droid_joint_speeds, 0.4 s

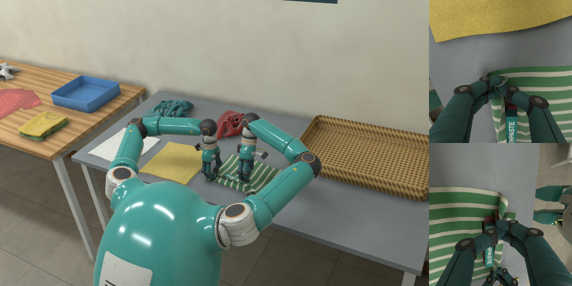R joints 118 50 -68 93 112 -103 -106, 460 -65 63, -30 0 -95, -95 0 30, 0, tips 0 0 141, 12 1 143, -12 4 145. L joints 114 58 -69 110 -83 93 66, 472 97 19, -3 0 -100, 98 -20 -3, 0, tips 0 4 141, 12 -5 144, -12 -8 144. Torso joints 333. Base. Camera -703 -715 1153, 69 46 -56, 50 -86 -10

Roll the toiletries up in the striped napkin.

[0.00, 0.00, 0.00, 0.00, 0.00, 0.00, 0.00, 1.00, 0.000, 0.000, 0.000, 0.000, 0.000, 0.000, 0.000, 0.000, 0.000, 0.02, -0.02, 0.02, -0.06, 0.08, 0.04, 0.01, 1.00, 0.000, 0.000, 0.000, 0.000, 0.000, 0.000, 0.000, 0.003, -0.002, 0.000, 0.000, 0.000, 0.000]
